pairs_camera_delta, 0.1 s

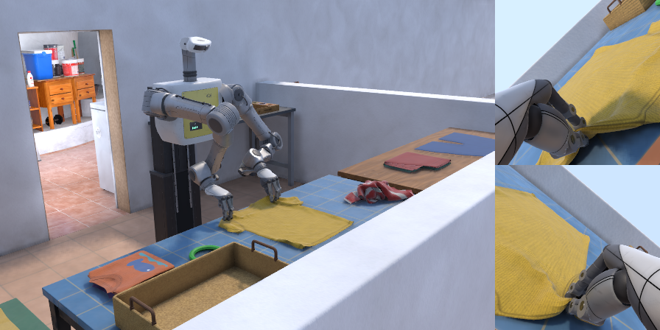R -80 218 2065, 21 97 9, 70 -9 -71, 0, tips 17 41 135, 26 54 136, 9 55 137, -11 51 132. L 117 157 2255, 27 96 3, -45 10 89, 0, tips 18 -45 134, 27 -55 136, 3 -50 134, -11 -50 130. Base. Camera 810, -3 -96 -28

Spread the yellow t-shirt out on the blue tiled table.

R: position x=-1 y=+0 z=+0 rotation rx=+0.1 ry=-0.1 rz=+0.0 thumb thumb_x=+5 thumb_y=+40 thumb_z=-21 index index_x=-7 index_y=-23 index_z=-12 middle middle_x=-4 middle_y=-15 middle_z=-8 | L: position x=+0 y=+0 z=+1 rotation rx=+0.4 ry=-0.2 rz=+0.1 thumb thumb_x=+5 thumb_y=-36 thumb_z=-20 index index_x=-8 index_y=+24 index_z=-12 middle middle_x=+2 middle_y=+8 middle_z=-5 ring ring_x=+0 ring_y=-1 ring_z=+0 | base forward=+0 left=+0 turn_left=+0.0
